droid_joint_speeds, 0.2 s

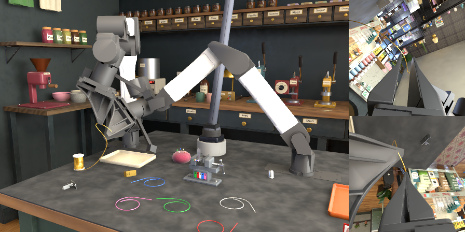R joints 29 4 92 78 115 87, 351 -178 1019, 30 -32 -90, 85 52 9, 0. L joints 77 39 92 -22 156 -24, 334 -169 974, 98 -17 -13, 22 72 66, 17. Camera 975 381 1179, -87 -47 -18, -47 88 0

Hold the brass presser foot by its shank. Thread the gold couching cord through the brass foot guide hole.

[0.00, 0.00, 0.00, 0.00, 0.00, 0.00, 1.00, 0.01, 0.00, 0.01, 0.00, 0.00, 0.00, 0.77]
